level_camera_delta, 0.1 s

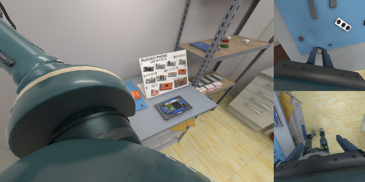R 322 193 -36, 0 100 0, 53 0 -85, 110. L -274 490 323, -1 100 0, 100 1 -6, 21. Base. Head 58 43. Camera 562, 0 68 73, 100 0 0

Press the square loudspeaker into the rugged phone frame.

R500500501 L563495520500512499479 B500500500
